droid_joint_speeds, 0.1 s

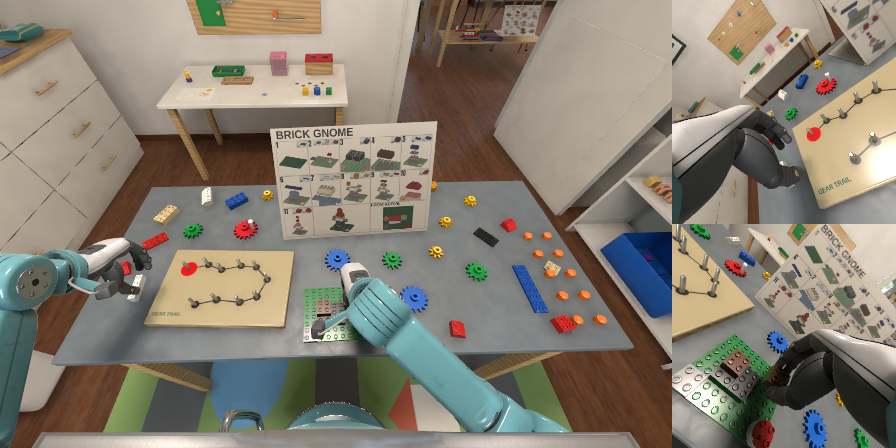R joints 12 9 -49 119 -16 -88 42, 372 -32 81, 0 0 -100, 100 9 0, 26, tips 15 27 124, 24 68 125, 7 68 125. L joints -7 29 21 127 30 -82 10, 389 401 143, 0 0 -100, -99 -14 0, 38, tips 15 -21 124, 24 -74 125, 6 -74 125. Torso joints 323. Base. Head 0 52. Camera 138 0 632, 62 0 -78, 0 -100 0

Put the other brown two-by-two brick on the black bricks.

[-0.04, -0.02, -0.07, -0.30, -0.08, 0.25, 0.21, 0.88, 0.000, 0.000, 0.000, 0.000, 0.000, 0.000, 0.000, 0.000, 0.000, 0.01, 0.00, -0.03, -0.01, -0.02, 0.00, 0.01, 0.60, 0.000, 0.000, 0.000, 0.000, 0.000, 0.000, 0.000, 0.000, 0.000, 0.004, 0.000, 0.000, 0.00, 0.00, 0.00]
